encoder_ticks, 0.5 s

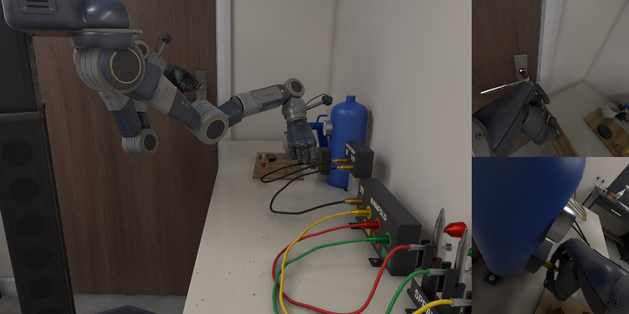R joints -25 63 20 36 -55 -110 122, 605 -158 843, 17 -8 -98, -41 -91 0, 1, tips 17 36 105, 18 58 107, 6 45 63, -10 44 56, -22 42 50. L joints 19 27 19 139 23 -114 42, 412 291 1022, 52 -48 -71, -68 -73 0, 17, tips 17 -24 106, 17 -69 108, 7 -43 74, -10 -40 67, -21 -39 60. Torso joints 523. Base. Camera 9 -975 1179, 39 87 -29, 91 -40 0
1765,2765,2276,2454,1421,800,3438,1,17,36,105,18,58,107,6,45,63,-10,44,56,-22,42,50,2269,2353,2262,3627,2311,748,2528,17,17,-24,106,17,-69,108,7,-43,74,-10,-40,67,-21,-39,60,523,0,0,2048

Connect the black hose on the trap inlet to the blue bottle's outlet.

1741,2720,2261,2524,1406,811,3466,6,16,32,105,18,61,107,6,44,62,-10,43,55,-22,42,50,2270,2353,2263,3628,2313,747,2528,17,17,-24,106,17,-69,108,7,-43,75,-10,-40,67,-21,-39,60,523,0,0,2048
